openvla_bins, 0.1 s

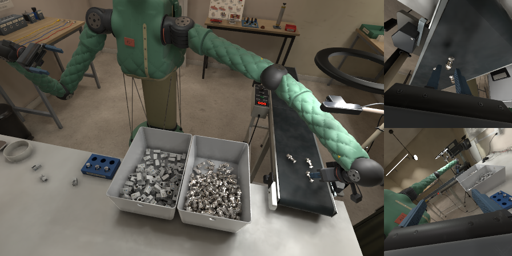R -595 -285 865, 97 24 -7, -24 89 -38, 110. L 511 192 825, -11 26 96, -99 5 -13, 32. Base. Camera 822, 5 -71 -70

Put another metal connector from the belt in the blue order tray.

128 128 128 128 128 128 255 128 128 128 128 128 128 74 128 128 128
